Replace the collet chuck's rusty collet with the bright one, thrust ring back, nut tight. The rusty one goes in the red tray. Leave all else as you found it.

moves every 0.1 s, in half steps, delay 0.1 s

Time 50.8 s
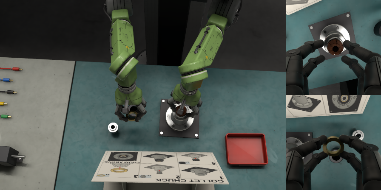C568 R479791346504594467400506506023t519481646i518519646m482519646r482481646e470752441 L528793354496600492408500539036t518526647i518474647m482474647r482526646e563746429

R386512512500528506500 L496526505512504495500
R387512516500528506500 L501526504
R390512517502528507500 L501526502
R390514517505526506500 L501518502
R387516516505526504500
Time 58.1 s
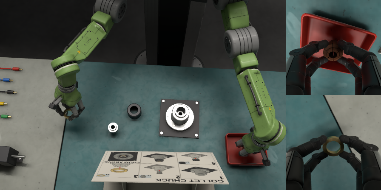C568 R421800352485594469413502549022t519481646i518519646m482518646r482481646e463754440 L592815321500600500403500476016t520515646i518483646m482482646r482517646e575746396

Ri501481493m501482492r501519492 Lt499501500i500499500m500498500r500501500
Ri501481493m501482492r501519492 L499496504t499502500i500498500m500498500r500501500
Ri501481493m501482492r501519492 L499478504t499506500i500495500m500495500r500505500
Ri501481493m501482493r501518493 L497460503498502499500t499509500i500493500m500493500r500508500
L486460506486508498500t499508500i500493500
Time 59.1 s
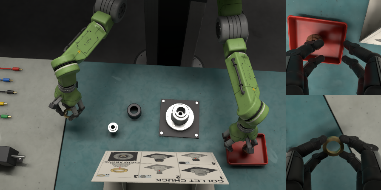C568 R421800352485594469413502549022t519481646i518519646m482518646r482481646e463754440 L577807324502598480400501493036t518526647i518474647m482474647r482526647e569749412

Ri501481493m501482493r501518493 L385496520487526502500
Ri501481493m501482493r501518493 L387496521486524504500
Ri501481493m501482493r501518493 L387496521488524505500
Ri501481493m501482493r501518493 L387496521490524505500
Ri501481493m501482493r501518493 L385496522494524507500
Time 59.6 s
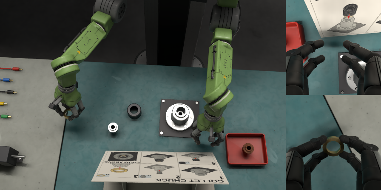C568 R421800352485594469413502549022t519481646i518519646m482518646r482481646e462754440 L547805328496595469401500515036t518526647i518474647m482474647r482526647e564751423

Ri501481493m501482493r501518493 L385498522498524506500
Ri501481493m501482493r501518493 L385498520501524504500
Ri501481493m501482493r501518493 L385500520501524504500
Ri501481493m501482493r501518493 L385500520501524504500
Ri501481493m501482493r501519492 L384500519503524503500
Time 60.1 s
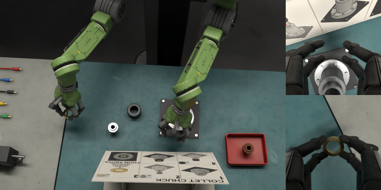C568 R421800352485594469413502549022t519481646i518519646m482518646r482481646e462754440 L517805333486594470406498535036t518526647i518474647m482474647r482526647e560751422

Ri501481493m501482493r501519492 L384498519506524500500
Ri501481493m501482493r501518492 L385498520507524498500
Ri501481493m501482493r501518493 L385500520507526496500
Ri501481493m501482493r501518493 L384502517510526495500
Ri501481493m501482493r501518493 L384504517514526489500
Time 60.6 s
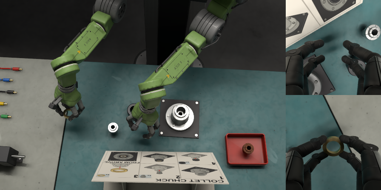C568 R421800352485594469413502549022t519481646i518519646m482518646r482481646e463754440 L487806338483596478416498554036t518526647i518474647m482474647r482526647e548748413

Ri501481493m501482493r501518493 L389504517515526486500
Ri501481493m501482493r501518493 L404506515518526482500
Ri501481493m501482493r501518493 L426506511520524481500
Ri501481493m501482493r501518493 L457506506518518482500
Ri502481493m501482493r501518493 L482502503512510487500
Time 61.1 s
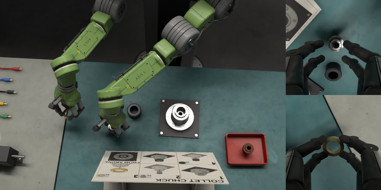C568 R420800352485594469413502549022t519481646i518519646m482518646r482481646e463754440 L463808342496600496430500571036t518526647i518474647m482474647r482526647e524736397

Ri502481493m502482493r502518493 L497500503506504493500
Ri502481493m502482493r502518493
Ri502481493m502482493r502518493
Ri502481493m502482493r502518493
Ri502481493m502482493r502518493
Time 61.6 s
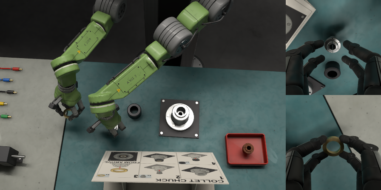C568 R421800352485594469413502549022t519481646i518519646m482518646r482481646e463754440 L461808342500600500432500573036t518526647i518474647m482474647r482526647e518730393

Ri502481493m502482493r502518493
Ri502481493m502482493r502518493 L502508501
Ri502481493m502482493r502518493 L504522501
Ri502481493m502482493r502518493 L504534501
Ri502481493m502482493r502518492 L504536501
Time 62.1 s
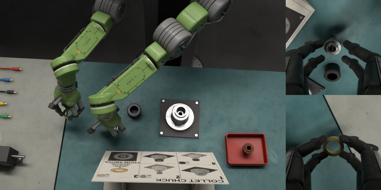C568 R421800352486594469413503549022t519481646i518519646m482518646r482481646e463754440 L461812342500600500432500573036t518526647i518474647m482474647r482526647e517731392

Ri502481493m502482493r502518492 L504526501
Ri502481493m502482493r502518493
Ri502481493m502482493r502518493 Le505512504
Ri502481493m502482493r502518493 L501496502
Ri502481493m502482493r502518493
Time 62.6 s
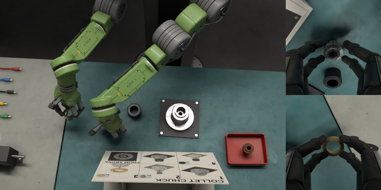C568 R421800352486594469413503549022t519481646i518519646m482518646r482481646e463754440 L461816342500600500432500573036t518526647i518474647m482474647r482526647e517733392

Ri502481493m502482493r502518493
Ri502481493m502482493r502518493
Ri502481493m502482493r502518493
Ri502481493m502482493r502518493
Ri502481493m502482493r502518493
Ri502481493m502482493r502518493
Ri502481493m502482493r502518493
Ri502481493m502482493r502518493
Ri502481493m502482493r502518493 L504498501t500497500i500503500m500503500r500497500
Ri502481493m502482493r502518493 Lt500494500i500506500m500505500r500495500
Ri502481493m502482493r502518493 Lm500505500r500495500
Ri502481493m502482493r502518493 L503498503t500494500i500506500m500505500r500495500
Ri502481493m502482493r502518493 Lt500494500i500506500m500505500r500495500
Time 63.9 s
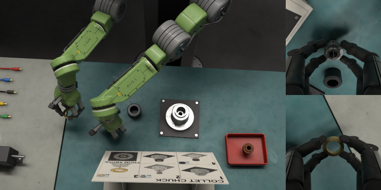C568 R421800352486594469413503549022t519481646i518519646m482518646r482481646e463754440 L461816342500600500432500573026t518521647i518479647m482478647r482522647e517733392

Ri502481493m502482493r502518493 Lt500497500i500506500m500505500r500495500
Ri502481493m502482493r502518493 Lt500500499i500501500m500501500r500495500
Ri502481493m502482493r502518493 Lt500494498i500508497m500507498r500494498
Ri502481493m502482493r502518493 Lt500485494i500520491m500519492r500482492
Ri502481493m502482493r502518493 Lt500481493i500526489m500525489r500477490
Ri502481493m502482493r502518493 L503494503499500502500i500524489r500478490
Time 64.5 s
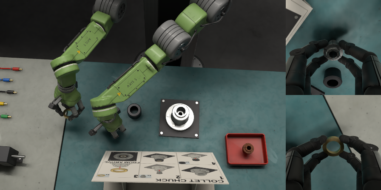C568 R421800352486594469413503549022t519481646i518519646m482518646r482481646e463754440 L462816342500600500432500573018t519517646i518482646m482482646r482517646e517733392

Ri502481493m502482493r502518493 L503480503496500505500
Ri502481493m502482493r502518493 L508462502491498510500m500522490e530522524
Ri502481493m502482493r502518493 L519446506485496516500e557546546
R503496503i502481493m502483493r502518493 L538436511480492523500t499483493i500525489m500523490r500477490e580558561
Ri502481493m502483493r502518493e499508498 L566434518478488525500t499481492i500528487m500526488r500474488
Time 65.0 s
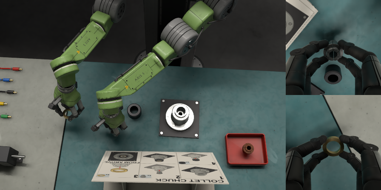C568 R420800352486594469413503549022t519481646i518519646m482518646r482481646e463754440 L463808342492599492431500572017t519516646i518483646m482483646r482517646e524738398

Ri502481493m502482493r502518493 L586436520478486525500t499479490i500531485m500529486r500472486
Ri502481492m502482493r502518493 L602446522484484518500t499478489i500532483m500531484r500470484
Ri502481492m502482493r502518493 L606452521488484513500
Ri502481493m502482493r502518493 L609466520494484505500
Ri502481493m502483493r502518493 L611474521500484500500
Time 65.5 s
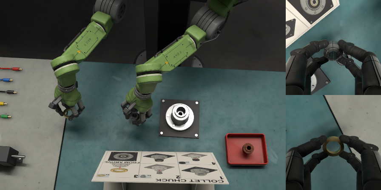C568 R421800352486594469413503549022t519481646i518519646m482518646r482481646e462755440 L486794347476594475422497563016t519515646i518484646m482484646r482516646e549750418

Ri502481493m502483493r502518493 L613478521504484495500
Ri502481493m502483493r502518493 L613482521509482490500
Ri502481493m502482493r502518493 L613488521517482486500
Ri502481493m502482493r502518493 L609492520522482484500
Ri502481493m502483493r502518493 L593500515527484481500
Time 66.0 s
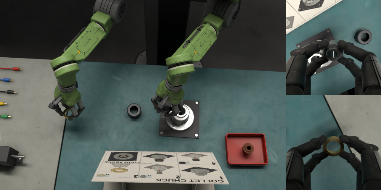C568 R421800352486594469413503549022t519481646i518519646m482518646r482481646e462755440 L515789352486597479414498551015t519515646i518484646m482484646r482516646e562748429

Ri502481493m502483493r502518493 L572506511531486480500
Ri502481492m502483493r502518493 L543508504527490485500e486482464
Ri502481492m502482493r502518493 L520508502520494489500
Ri502481493m502482493r502518493 L508504502511496493500
Ri502481493m502483493r502518493 L501500502
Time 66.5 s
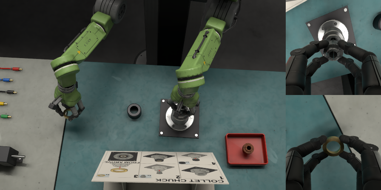C568 R421800352485594469413502549022t519481646i518519646m482518646r482481646e462755440 L528791354499600499409499542015t519515646i518484646m482484646r482516646e561743425

Ri502481493m502483493r502518493
Ri502481493m502483493r502518493 Li501531484m501530485r501471485
Ri502481493m502483493r502518493 Li501531484m501530485r501471485
Ri502481492m502483493r502518493 Li501531484m501530485r501471485
Ri502481492m502483493r502518493 Li501531484m501530485r501471485
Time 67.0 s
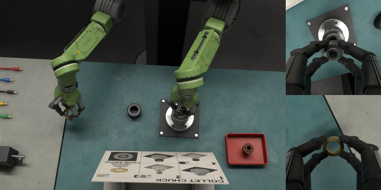C568 R421800352485594469413502549022t519481646i518519646m482518646r482481646e462755440 L528791355500600500409500542015t519515646i518484646m482484646r482516646e560743424

Ri502481492m502483493r502518493 L500500500i501531484m501530485r501471485
Ri502481493m502483493r502518493 Li501531484m501530484r501471485
Ri502481493m502483493r502518493 L501498502i501531484m501530484r501471485
Ri502481493m502483493r502518493 Lt498479490i501531484m501530485r501471485
Ri502481493m502483494r502518494 Li502531484m502530485r502471485
Ri502481493m502483494r502518494 L501506502i502531484m502530485r502471485
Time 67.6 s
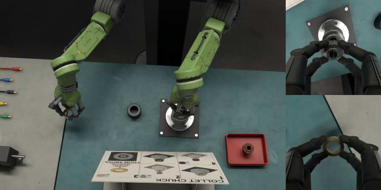C568 R421800352485594469413502549022t519481646i518519646m482518646r482481646e462755440 L528791354500600500409500542016t519515646i518484646m482484646r482516646e560743423

Ri502481493m502483493r502518493 L501518502i502531484m502530485r502471485
Ri502481493m502482493r502518493 L501528502i502531484m502530485r502471485
Ri502481493m502482493r502518493 L499530502i502531484m502530485r502471485
Ri502481493m502483493r502518493 L501528502500500500500i502531484m502530485r502471485
Ri502481493m502483493r502518493 L501524504i502531484m502530485r502471485
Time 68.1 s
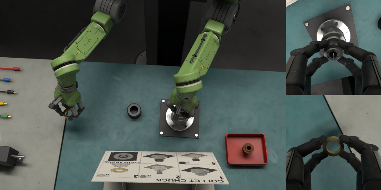C568 R421800352485594469413502549022t519481646i518519646m482519646r482481646e462755440 L528798354500600500409500542016t519515646i518484646m482484646r482516646e561745424

Ri502481493m502483493r502518493 L501516502i502531484m502530485r502471485
Ri502481493m502483494r502518493 Li502531483m502530484r502471485
Ri502481493m502483494r502518493 Li502531484m502530484r502471485
Ri502481493m502483494r502518493 Li502531484m502530484r502471485
Ri502481493m502482493r502518493 Li502531484m502530485r502471485
R516496503500498500500i502481493m502482493r502518493 L501504502t499489496i501517494m501516494r501484494
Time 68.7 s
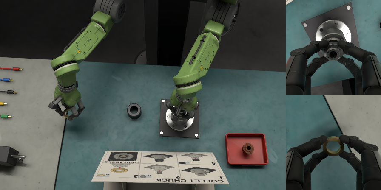C568 R421800352485594469413502549022t519481646i518519646m482519646r482481646e462755440 L528800355500600500409500542015t519515646i518484646m482484646r482516646e561746424

R541492502502492501500i502481493m502482493r502518493 L501502502t500499500i500501500m500501500r500499500
R572488503506486502500i502481493m502482493r502518493 Lt500501500i500499500m500499500r500501500
R598486502509482498500i502481493m502483493r502518493 L501502502t500501500i500498500m500498500r500501500
R613486505507478498500i502481493m502483493r502518493 Lt500501499i500498500m500498500r500501500
R618486504498474499500i502481493m502483493r502518493 Lt500502499i500497500m500497500r500502500
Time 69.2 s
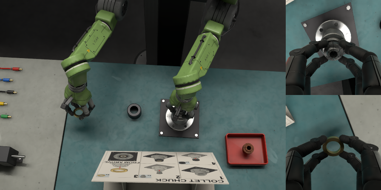C568 R434799352488595471409501541022t519481646i518519646m482519646r482481646e465754442 L528800354500600500409500542020t519518647i518482646m482482646r482519646e561746424

R619488506494472498500i502481493m502483494r502518493 L503490503t499509499i500491500m500491500r500509500
R619488506495472494500i502481493m502483494r502518493 L503470503498498501500t499516500i500484500m500483500r500517500
R617488506498472493500i502481493m502483494r502518493 L504456501490496505500t499519500i500483500m500483500r500518500
R617490506500472494500i502481493m502483493r502518493 L509458497480492511500t500510500i500489500m500490500r500511500
R617490506500470494500i503481493m503482493r502518493 L525468487471488512500t500503500i500496500r500504500
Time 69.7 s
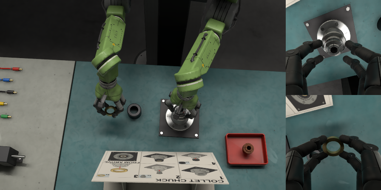C568 R464796353496595468402503519022t519481646i518519646m482519646r482481646e469754448 L528795354498600497409500540049t519533646i518468646m482468646r482532646e561745425

R620490505500470494500i503481493m503482493r503518493 L539476474469482514500
R620492505501468496500i503481493m503483494r503518493e504498493 L556488458474478511500e513526527
R620494503502468499500i503481493m503483494r503518493e513488477 L574498441482474505500
R618494502506468500500i503481493m503483494r503518493e519486464 L584508429489472501500
R617494500510468501500i503481493m503482493r503518493e529484452 L587516426497472497500
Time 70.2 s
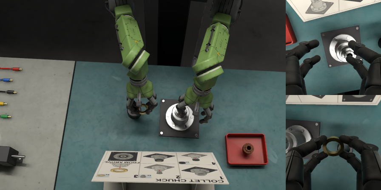C568 R494794354507595469400505493022t519481646i518519646m482519646r482481646e471753446 L540790345491596474403498525056t519536646i518464646m482464646r482537646e565749433

R611498500515466505500i503481493m503482493r503518493e539484441 L584528427499474498500e497502468
R604498502519468508500i503481493m503483493r503518493 L584534429492476498500
R589500502522470511500i503481493m503483494r503518493 L574536441490480499500
R570502502525472514500i503481493m503483494r503518493 L557532456490486499500
R546504501523478513500i503481493m503483494r503518493 L533522474494492500500
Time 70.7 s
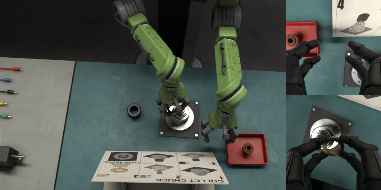C568 R522794354507599485406502466022t519481646i518519646m482519646r482481646e481748431 L561797326498595469400499503056t519536646i518464646m482464646r482537646e566751422

R524504503520486510500i503481493m503483493r503518493 L513510491496496499500
R508502502513492506500i503481493m503482493r503518493
Ri503481493m503482493r503518493e506490487 Le500512500
R497498503i503481493m503483494r503519493
Rt499513495i503481493m503483494r503519493
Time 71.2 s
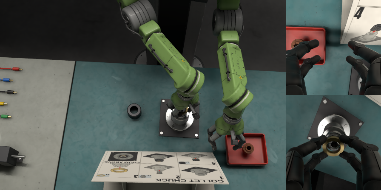C568 R528795355500600500411500455022t519481646i518519646m482519646r482481646e489742421 L566800323500594466400499500056t519536646i518464646m482464646r482537646e566753421

Ri503481493m503483494r503518493
Ri503481493m503482493r503518493
Ri503481493m503482493r503518493
R498498501i503481493m503482493r503518493 L498498501
Ri503481493m503482493r503518493
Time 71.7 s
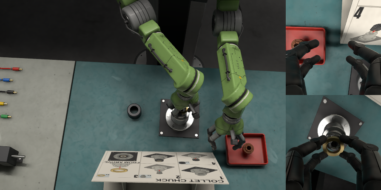C568 R528795355500600500411500455022t519481646i518519646m482519646r482481646e489742421 L566800323500594466400499500056t519536646i518464646m482464646r482537646e566753421

Ri503481493m503482493r503518493
Ri503481493m503482493r503518493 L497498503
Ri503481493m503482493r503518493
R498500501i503481493m503482493r503518493
R498506501i503481493m503482493r503518493
R495514503i503481493m503482493r503518493
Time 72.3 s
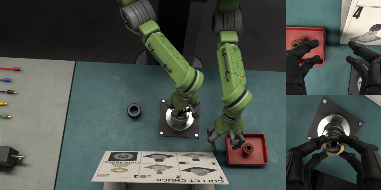C568 R528795354500600500411500455022t519481646i518519646m482519646r482481646e489742421 L565800323500594466400499500056t519536646i518464646m482464646r482537646e566753420

R497516503i503481493m503482493r503518493
R497514503i503481493m503482493r503518493
R499506502i503481493m503482493r503518493
Ri503481493m503482493r503518493
Ri503481493m503482493r503518493
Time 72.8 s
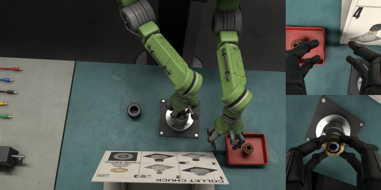C568 R528798354500600500411500455022t518481646i518519646m482519646r482481646e488743421 L565800323500594466400499500056t519536646i518464646m482464646r482537646e566753420

Ri503481493m503482493r503518493
Rt499510496i502486495m502487495r502514495
Rt500503499i501495499m501495499r501505499
Rt500499500i500501500m500501500r500499500
Rt500499500i500501500m500501500r500499500
Rt500498500i500501500m500501500r500498500
R498500501500498500500t500498500i500502500m500502500r500498500
R498496501t500494500i500506500m500506500r500494500
R497480503499500498500t500487500i500513500m500514500r500486500
R497464503495504496500t500484500i500515500m500516500r500483500
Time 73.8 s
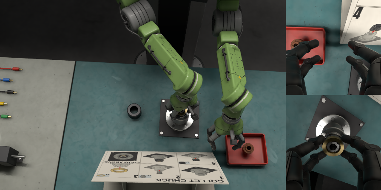C568 R528798354500600500411500454034t519475646i518525647m482524646r482476647e489743421 L565800323500594466400499500056t519536646i518464646m482464646r482537646e566753420

R485460502486510492500t500489500m500512500r500488500
R470466503479516487500i500506500 L494496505
R449474503475520484500 L473494513500504500500
R430476502475524486500 L446492521501510498500
R410480500479528487500 L417492527501516498500
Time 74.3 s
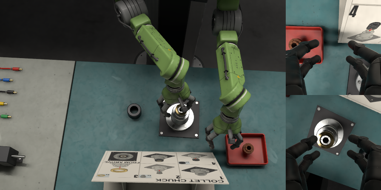C568 R519789354509598481405503467060t519462646i518538647m482538646r482462647e479747433 L560800325499594466400500503056t519536646i518464646m482464646r482537646e565753422

R398486499482532490500 L397494530501522498500
R390490496487532494500 L389494529499524502500
R387492493490532499500 L387496529501526504500
R387494493496530501500 L389498529501526504500
R387498493499530504500 L390500532501528504500
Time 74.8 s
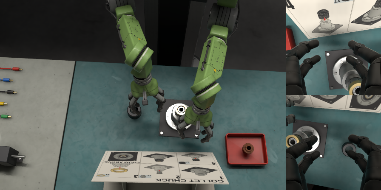C568 R494786352509594468401506492060t519462646i518538647m482538646r482462647e472751443 L535799331492594467402500521056t519536646i518464646m482464646r482537646e563752424

R387498493501528504500 L391502536501528504500
R387498493500528506500 L391504543503530505500
R387500493500528506500 L396506548503530503500
R387500493500528506500 L398508553504530501500
R387500493498528506500 L403514559507530496500
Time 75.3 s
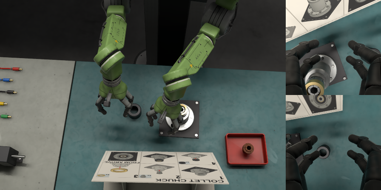C568 R464786350498595467401504516060t519462646i518538647m482538646r482462647e469751444 L507800341483594472411497545056t519536646i518464646m482464646r482537646e559752424

R387502493498526506500 L408518564511532493500
R387502493499524504500 L416522563516530488500
R391500494499522502500 L428524560519528485500
R412500494500518500500 L444528548521526479500
R439500496498512499500 L460532536521522479500
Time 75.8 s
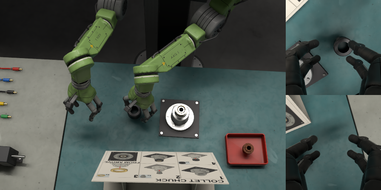C568 R433786348489594468408502538060t519462646i518538647m482538646r482462647e464750438 L485807358490599489427500568056t519536646i518464646m482464646r482537646e547749418

R469500499 L477530522518516482500
R491498502499502502500 L490522512514510488500
R503496503499502502500 L498510506509506492500
L503502503
hold
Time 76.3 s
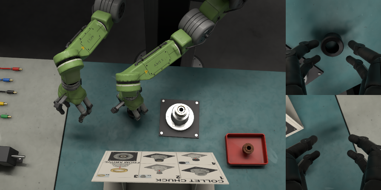C568 R429787348488594468409503541060t519462646i518538647m482538646r482462647e463750437 L481812361500600500433500574056t519536646i518464646m482464646r482537646e539746412

hold
hold
hold
L502498499
R504498501
hold
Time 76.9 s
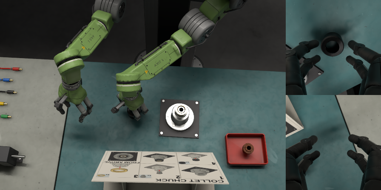C568 R429787348488594468409503541060t519462646i518538647m482538646r482462647e463751437 L481812361500600500433500574056t519536646i518464646m482464646r482537646e539746412

hold
hold
L503514503
L503526503
L504532501
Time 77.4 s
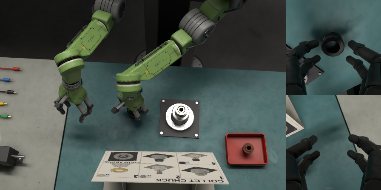C568 R430787348488594468409503541060t519462646i518538647m482538646r482462647e463751437 L482813361500600500433500574056t519536646i518464646m482464646r482537646e539747412

L502530501
L503530503
L503524503498500501500
L501514502
hold
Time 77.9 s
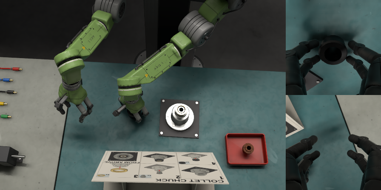C568 R429787348488594468409503541060t519462646i518538647m482538646r482462647e463751437 L482820361500600500433500574056t519536646i518464646m482464646r482537646e539749412

hold
hold
Lt500495500i500505500m500505500r500495500
hold
Li500505500
Lt500496500i500505500m500504500r500495500
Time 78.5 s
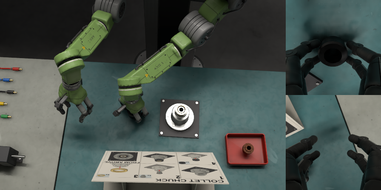C568 R429787348488594468409503541060t519462646i518538647m482538646r482462647e463751437 L482821361500600500433500574048t519532646i518468646m482468646r482532646e539749412

Lt500496500i500505500m500504500r500495500
Lt500496500i500500501m500500501
Lt500499500i500502500m500501500r500499500
Lt500489497i500519495m500518495r500483496
Lt500477492i500535486m500535487r500468488
Lt500470487i500544478m500543479r500458479
L504486501499498502500i500542480m500541481r500458480
L504464501496496505500t499471488
L510436501490492512500
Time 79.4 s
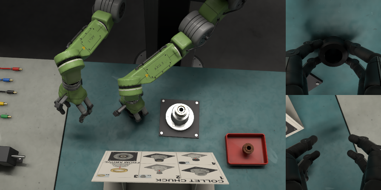C568 R429787348488594468409503541060t519462646i518538647m482538646r482462647e463751437 L482820361499600499432500574038t519527645i518473646m482473646r482527646e541749413

L520414502484486518500
L537406501483480522500
L551410498483474522500
L564422496486470519500
L575432493489466516500
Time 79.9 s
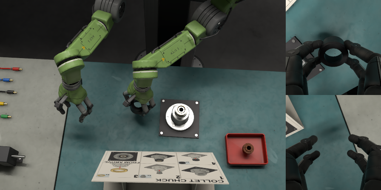C568 R430786348488594468409503541060t519462646i518538647m482538646r482462647e463750437 L490799360484597484421497562038t519527645i518472646m482472646r482527646e556747425

L582444491495464511500
L587454488500464506500
L587466488504464501500
L584476490509464497500
L578488490514464494500
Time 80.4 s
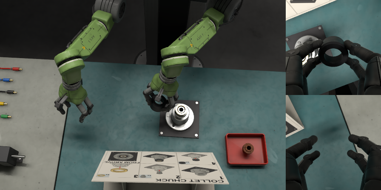C568 R430787348488594468409503541060t519462646i518538647m482538646r482462647e463750437 L508787357482596477408492538038t519527645i518472646m482472646r482527646e564745433

L572498490519466491500
L561510491522470488500
L548516492525474487500
L533520493525478487500
L518518497520484489500
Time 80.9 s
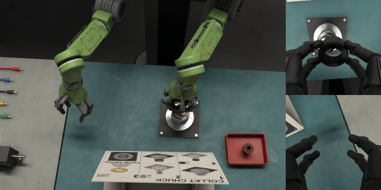C568 R430786348488594468409502541060t519462646i518538647m482538646r482462647e463750437 L526788355494599490401495510038t519527645i518472646m482472646r482527646e563740429

L506512500512492493500
hold
hold
hold
L501498502
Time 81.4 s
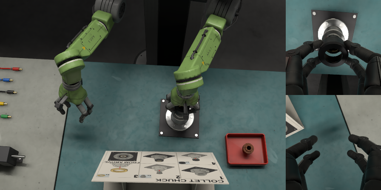C568 R430787348488594468409502541060t519462646i518538647m482538646r482462647e463751437 L528791355500600500400500502038t519527645i518472646m482472646r482527646e561738424

hold
L501500502
hold
hold
hold
L501504502500494500500
